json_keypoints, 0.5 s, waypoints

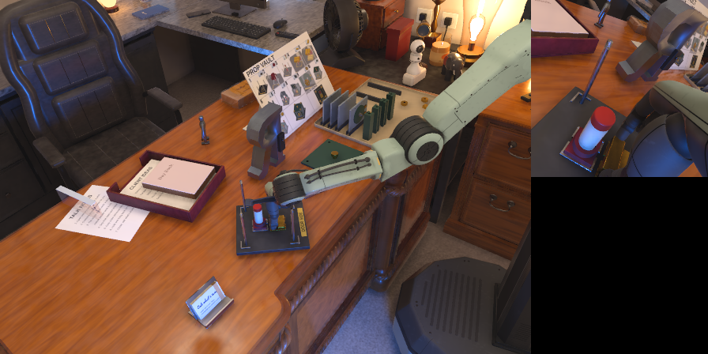R 684 301 48, 12 3 -99, 45 -89 3, 29, tips 20 22 149, 19 86 150, 8 54 75, -14 51 68. Base. Camera 272 1117 983, 35 -68 -65, -92 -40 -8
{"arm": {"points": [669.1, 297.8, 167.5, 672.9, 323.1, 47.7, 694.7, 279.3, 49.1], "thumb": [19.5, 22.1, 148.6], "index": [19.4, 86.1, 149.8], "middle": [8.3, 54.2, 75.5], "ring": [-13.5, 51.5, 67.5]}, "base": [0.0, 0.0, 0.000]}

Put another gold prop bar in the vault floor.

{"arm": {"points": [668.2, 293.8, 161.2, 675.7, 314.9, 42.1, 690.5, 284.6, 42.5], "thumb": [20.5, 34.2, 146.8], "index": [20.7, 76.5, 148.1], "middle": [8.3, 53.4, 76.1], "ring": [-13.5, 51.1, 67.8]}}
